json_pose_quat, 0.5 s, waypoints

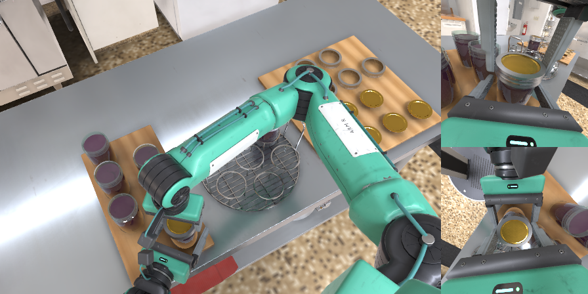R 454 -105 112, 0 0 -100, 88 47 0, 73. L 457 -115 55, 33 -91 -24, -94 -34 0, 92. Base. Camera 194 31 882, 35 -38 -86, -75 -66 -2
{"right": {"position": [0.454, -0.105, 0.112], "rotation": [0.000, -0.513, -0.859, 0.001], "gripper": 0.073}, "left": {"position": [0.457, -0.115, 0.055], "rotation": [0.354, 0.645, -0.453, 0.504], "gripper": 0.092}, "base": [0.000, 0.000, 0.000]}

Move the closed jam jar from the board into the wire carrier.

{"right": {"position": [0.447, -0.130, 0.208], "rotation": [0.000, -0.512, -0.859, 0.002], "gripper": 0.063}, "left": {"position": [0.458, -0.115, 0.055], "rotation": [0.353, 0.645, -0.452, 0.505]}}
